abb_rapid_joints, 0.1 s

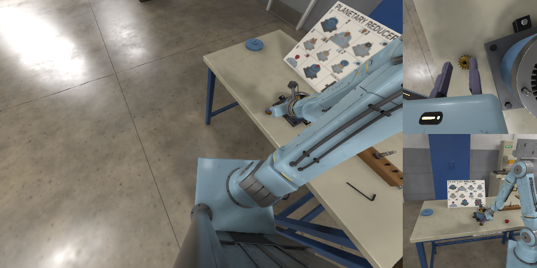R joints 43 19 6 142 82 38 22, 416 -144 904, 58 26 -77, 41 -91 0, 34. Torso joints 462. Camera 1 188 1428, 43 3 -90, 6 -100 0
MoveAbsJ [43.4,19.0,5.7,141.6,81.9,37.7,21.9], vmax, fine, tool0;
g_MoveTo 33.6;
Set_torso [462.3];

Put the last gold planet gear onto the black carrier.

MoveAbsJ [42.5,21.0,5.9,141.9,86.7,37.3,17.5], vmax, fine, tool0;
